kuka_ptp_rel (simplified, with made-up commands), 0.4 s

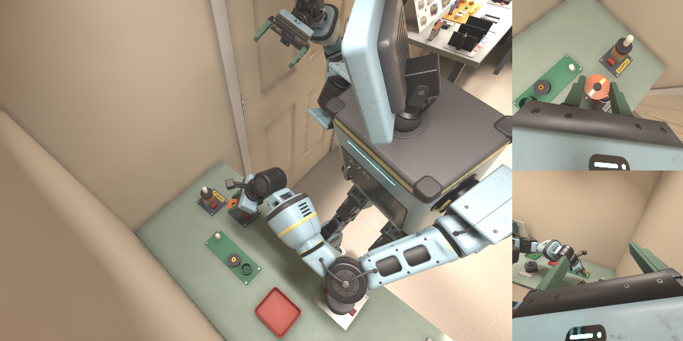R joints 132 137 -46 141 -33 53 -34, 192 -366 1364, 89 46 -7, 44 -79 44, 110. L joints 85 -8 -74 89 -142 81 45, 468 -204 998, 45 -41 -79, -67 -74 0, 43. Torso joints 466. Camera 579 267 1841, -23 -53 -82, -86 50 -8

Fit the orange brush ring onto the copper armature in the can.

L: PTP_REL {A1 -0.36, A2 -2.61, A3 -1.23, A4 0.66, A5 -1.41, A6 1.75, A7 2.83}
L: GRIP(33.2)
